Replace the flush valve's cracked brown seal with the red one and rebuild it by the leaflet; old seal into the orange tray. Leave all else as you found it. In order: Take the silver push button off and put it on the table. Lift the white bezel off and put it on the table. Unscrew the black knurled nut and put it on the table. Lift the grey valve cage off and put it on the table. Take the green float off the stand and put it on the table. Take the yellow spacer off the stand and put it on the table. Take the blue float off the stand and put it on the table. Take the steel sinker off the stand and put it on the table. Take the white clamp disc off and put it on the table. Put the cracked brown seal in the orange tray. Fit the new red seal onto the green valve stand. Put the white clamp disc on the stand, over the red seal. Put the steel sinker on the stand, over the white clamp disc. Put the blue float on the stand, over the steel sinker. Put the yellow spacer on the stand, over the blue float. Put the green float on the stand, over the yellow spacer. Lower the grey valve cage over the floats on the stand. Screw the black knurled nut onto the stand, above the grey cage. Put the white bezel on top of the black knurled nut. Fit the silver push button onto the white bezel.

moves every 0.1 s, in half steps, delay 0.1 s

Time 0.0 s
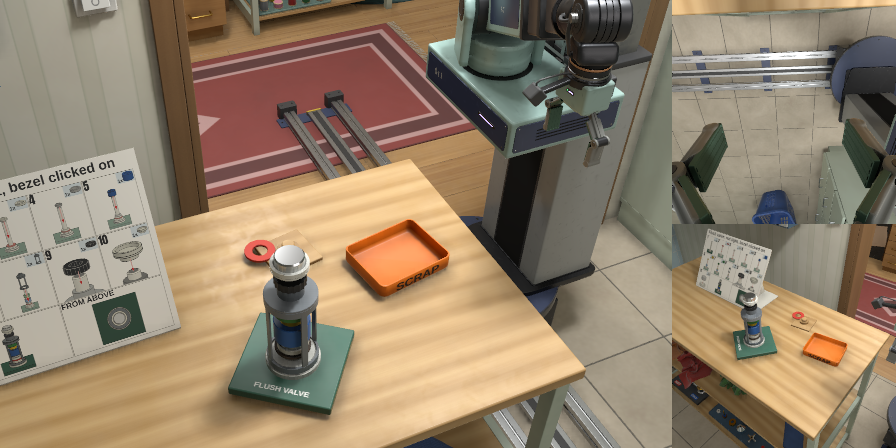C541 R595693519500600500460500592096e594647541

hold
R500496500
R500484500e500484500
R500466500e500466500
R500448500e500448500
R500438500e498440498
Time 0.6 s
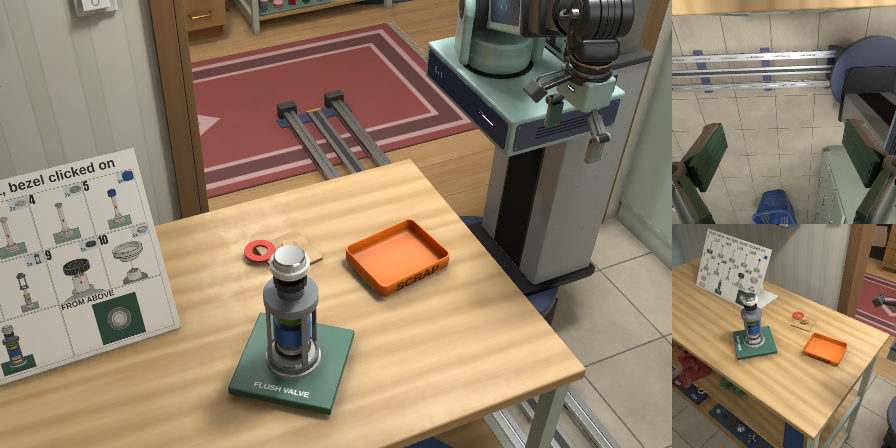C541 R595691519500600500460500592096e594645541

R500438500e498440498
R500444500e500444500
R500446500e500446500
R500444500e500444500
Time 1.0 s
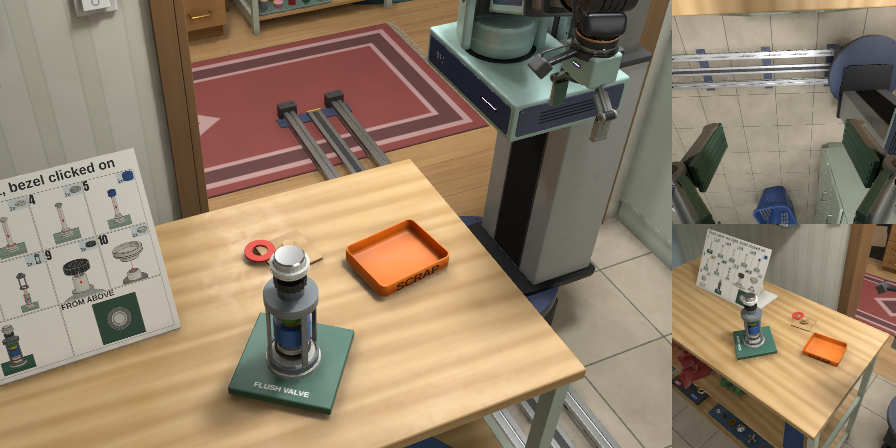C541 R595681519500600500460500592096e594634541

R500448500e500448500
R500462500e500460500
R500480500
hold
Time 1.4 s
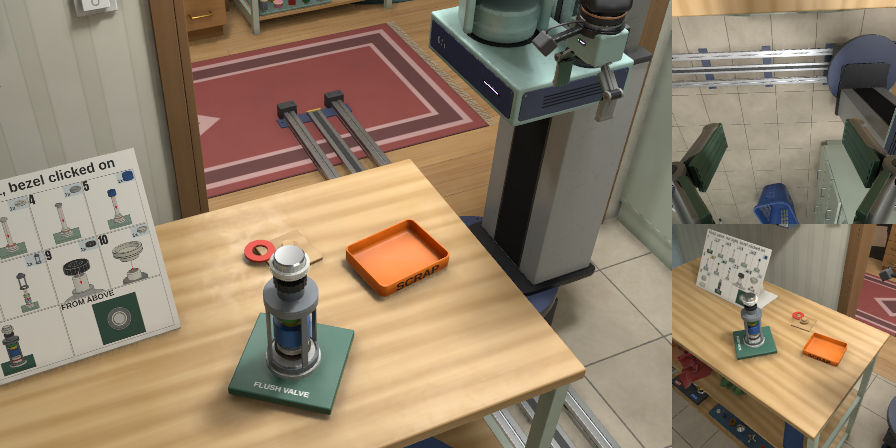C541 R595671519500600500460500592096e594625541

hold
hold
R479500488500496500500
R456502472500492500500
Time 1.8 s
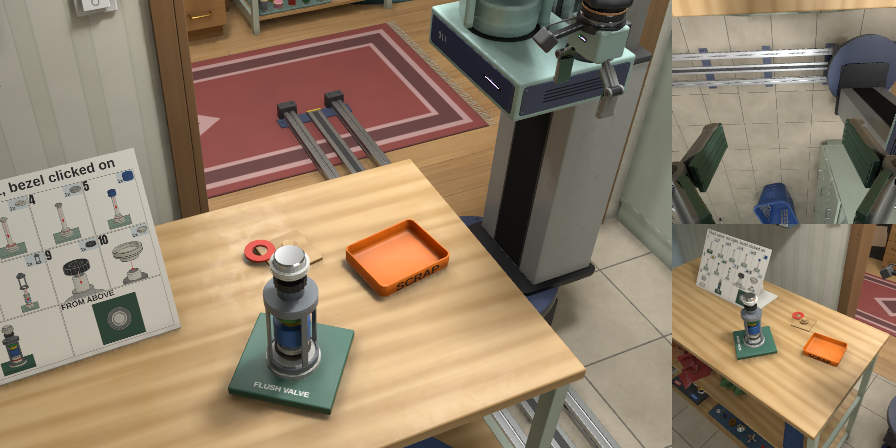C541 R595671519500600500460500591096e594624541

R426502451500488500500
R405502439500484500500
R391502429500482500500
R384504426500480500500
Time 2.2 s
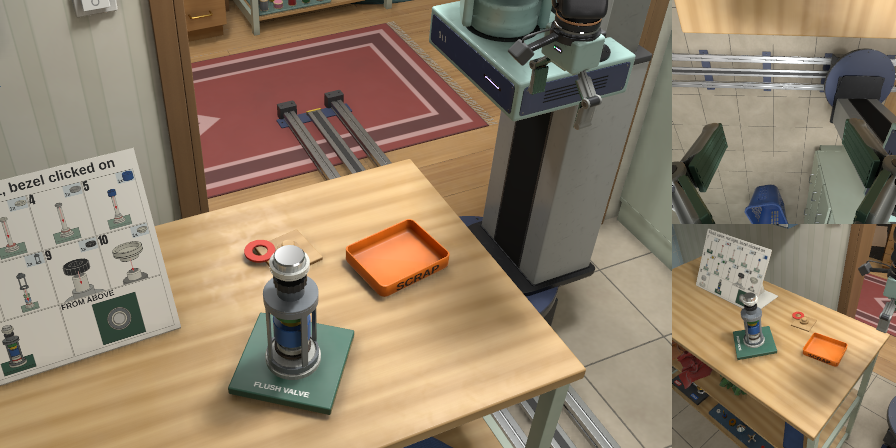C541 R585671512500600500454500589096e585624534

R382506425500480502500
R382504425498480502500
R382504423498480502500
R382506423498480500500
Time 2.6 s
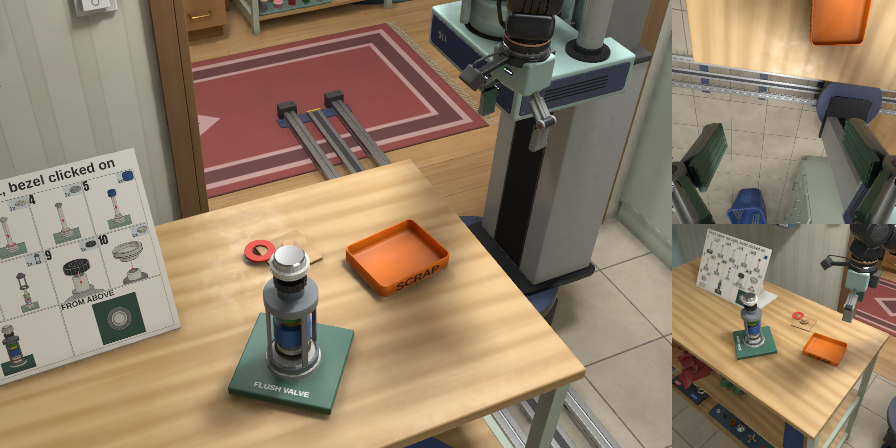C541 R562672497500600500443500582096e568624521

R382506423500480500500
R382504423500480500500
R380504425500480502500
R380504425498480502500
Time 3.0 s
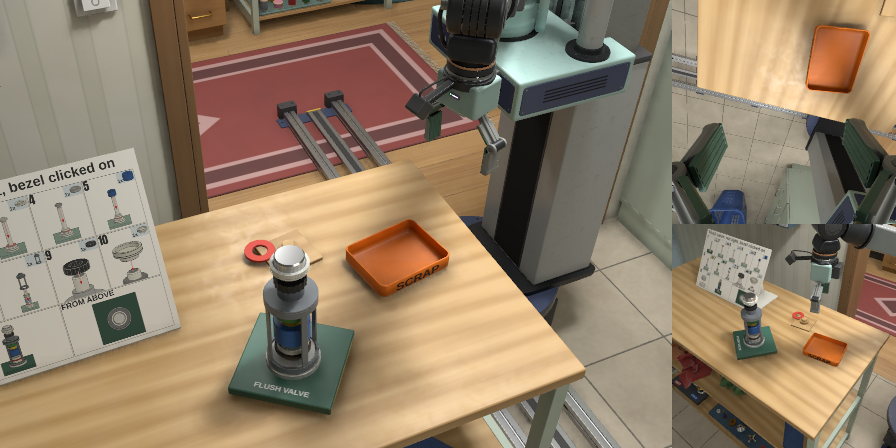C541 R544673485501600500434500575096e550624507

R380508427498480502500
R380512427500480500500
R379516429500480500500
R377518432500480500500
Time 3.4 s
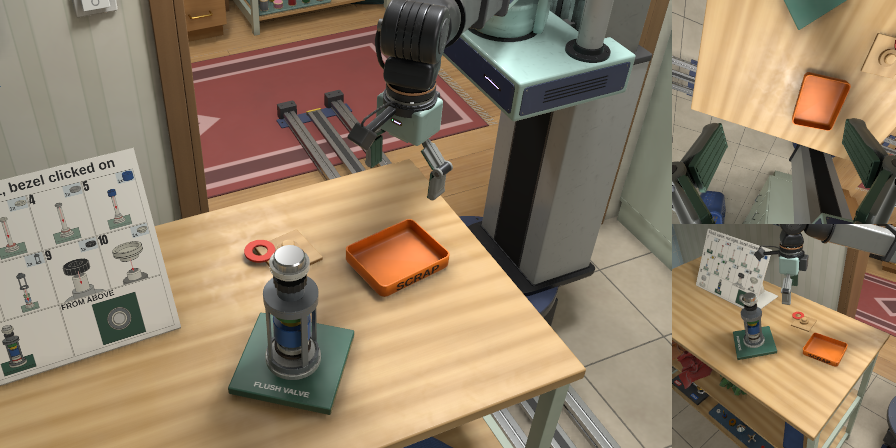C541 R521674470501600500424500565096e532624494

R378522435498480502500
R376526438498480502500
R379528443498480502500
R387534450500482500500
